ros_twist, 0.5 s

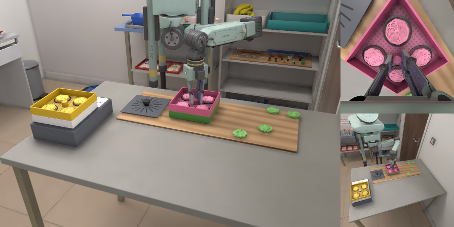R 552 138 71, 0 1 -100, -56 83 0, 20. Base. Camera 1719 247 656, -86 -16 -49, -17 99 -2

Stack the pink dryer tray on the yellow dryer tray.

twist: {linear: {x: 0.012, y: -0.028, z: 0.042}, angular: {x: 0.00, y: 0.00, z: 0.00}}
gripper: {position: 0.016}
cmd_vel: {linear: {x: 0.000, y: 0.000}, angular: {z: 0.000}}
